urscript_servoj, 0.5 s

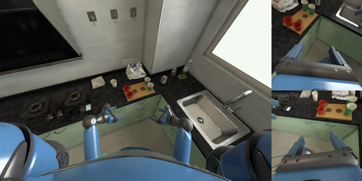R joints 14 -25 138 41 -84 128, 382 -141 265, 55 54 -64, 70 -71 0, 87. L joints 14 -25 138 41 -84 128, 383 141 265, 55 -54 -64, -70 -71 0, 87. Torso joints 826. Base. Head 2 53. Camera 102 2 915, 61 2 -79, 3 -100 0
servoj([0.2463, -0.4348, 2.4143, 0.7194, -1.4586, 2.2299]) # right
rq_move(19) # right
servoj([0.2428, -0.4318, 2.4140, 0.7136, -1.4607, 2.2378]) # left
rq_move(19) # left
set_torso([0.826])
set_base([0.000, 0.000, 0.0000])
set_head([0.0287, 0.9200])

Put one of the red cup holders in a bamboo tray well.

servoj([0.3744, -0.2008, 2.2925, 0.7022, -1.5395, 2.3136]) # right
servoj([0.3776, -0.1995, 2.2861, 0.7095, -1.5351, 2.3129]) # left
set_base([0.000, 0.000, 0.0003])
